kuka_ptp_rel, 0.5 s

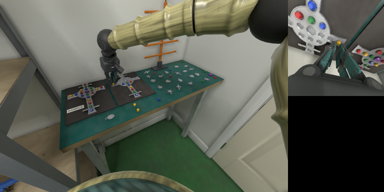R joints 130 -15 79 87 122 56 -151, 493 486 37, 13 30 -94, -92 38 0, 11. Torso joints 261. Camera 123 44 369, 66 39 -64, 51 -86 0

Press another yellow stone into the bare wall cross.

PTP_REL {A1 0.33, A2 0.14, A3 0.16, A4 0.11, A5 -0.08, A6 0.12, A7 0.59}
GRIP(26.8)
SET_torso({t1 0.8})
